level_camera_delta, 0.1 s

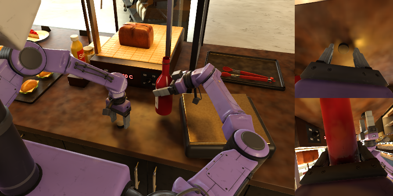R 50 562 761, -80 49 35, -40 0 -91, 78. L -127 704 701, 0 100 0, -84 0 55, 62. Camera 728, -1 63 78, 100 1 0

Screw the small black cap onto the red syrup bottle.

R500497498500500500490 L499507498500500500500
